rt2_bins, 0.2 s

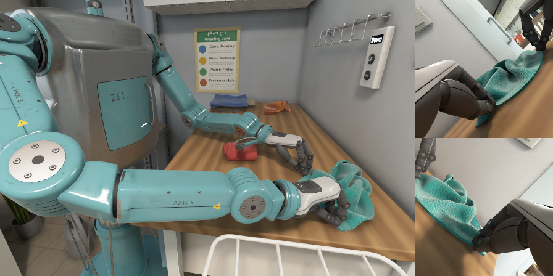R 692 -91 857, 48 31 -82, 68 45 57, 0, tips 14 44 125, 21 48 125, 5 47 125. L 646 88 860, 57 -19 -80, -76 24 -60, 0, tips 14 -45 124, 21 -48 125, 4 -46 125. Base. Camera 586 -499 1163, -34 87 -36, 93 36 -2

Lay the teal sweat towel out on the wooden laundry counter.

0 128 128 128 128 128 128 255 128 130 127 128 127 127 128 128 128 128 128 128 128 128 128 255 128 128 128 128 128 128 128 128 128 128 128 128
